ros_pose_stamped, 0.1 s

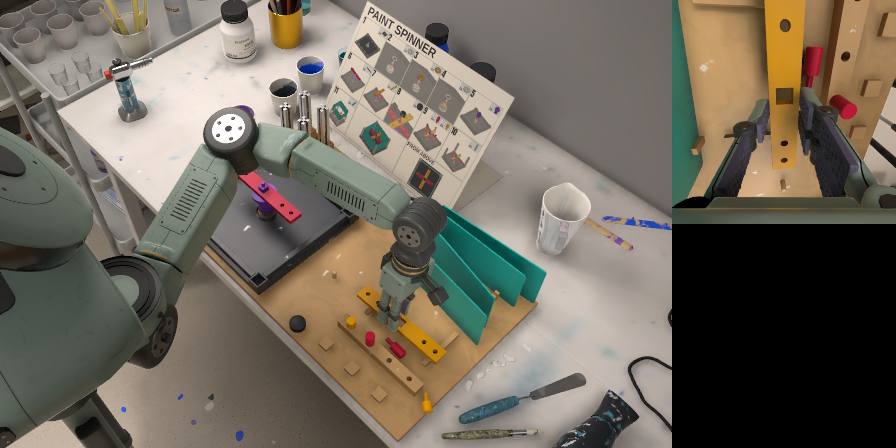R 635 -189 60, -14 -1 -99, -99 -9 14, 30. Camera 146 -634 1195, 37 48 -80, 78 -62 -1
pose: {position: {x: 0.6347, y: -0.1888, z: 0.0600}, orientation: {x: 0.738, y: -0.671, z: -0.047, w: 0.053}}
gripper: {position: 0.0297}

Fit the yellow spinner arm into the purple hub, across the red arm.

pose: {position: {x: 0.6314, y: -0.1593, z: 0.0830}, orientation: {x: 0.780, y: -0.622, z: -0.044, w: 0.056}}
gripper: {position: 0.0210}
